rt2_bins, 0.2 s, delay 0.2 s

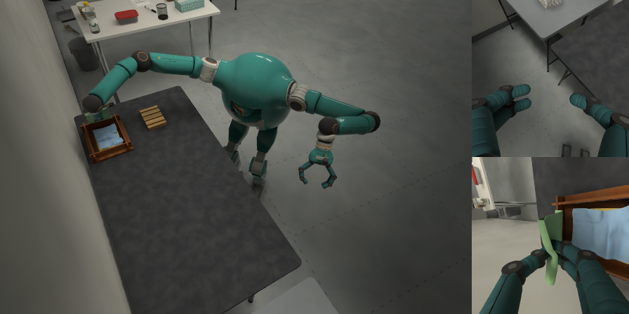R 502 -628 160, -40 -54 -74, 47 57 -67, 0, tips 0 -6 147, 12 5 147, -12 6 148. L 498 422 188, 57 12 -82, 20 -98 0, 56, tips 0 37 134, 12 -36 136, -12 -36 136. Base. Camera 1214 343 1136, -59 -21 -78, -38 92 4

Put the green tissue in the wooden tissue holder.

0 138 141 113 130 126 128 255 128 128 128 128 128 128 128 128 128 128 128 128 128 128 128 143 128 128 128 128 128 128 128 128 128 128 128 128
